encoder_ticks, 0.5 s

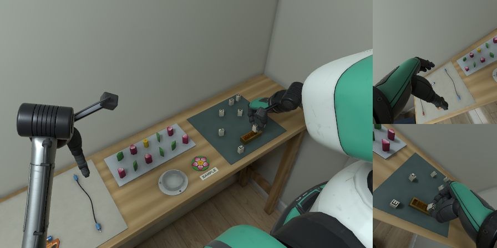R joints 2 35 -5 121 22 -79 24, 449 -272 60, -1 0 -100, 100 -6 -1, 5, tips 15 32 124, 16 58 126, 7 45 63, -10 43 56, -22 42 51. L joints 44 54 -15 118 54 -98 31, 482 290 289, 0 0 -100, -100 0 0, 96, tips 15 12 123, 21 -106 124, 4 -106 125, -13 -107 122, -28 -104 102. Torso joints 329. Base. Camera 20 293 763, 59 -38 -71, -57 -82 -4
2071,2443,1989,3426,2299,1153,2326,5,15,32,124,16,58,126,7,45,63,-10,43,56,-22,42,51,2546,2663,1878,3385,2660,928,2401,96,15,12,123,21,-106,124,4,-106,125,-13,-107,122,-28,-104,102,329,0,0,2048

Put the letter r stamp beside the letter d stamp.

2057,2438,1983,3413,2288,1178,2325,0,16,44,120,18,46,121,7,45,63,-10,43,56,-22,42,50,2546,2662,1878,3385,2660,928,2400,96,15,12,123,21,-106,124,4,-106,125,-13,-107,122,-28,-104,102,329,0,0,2048
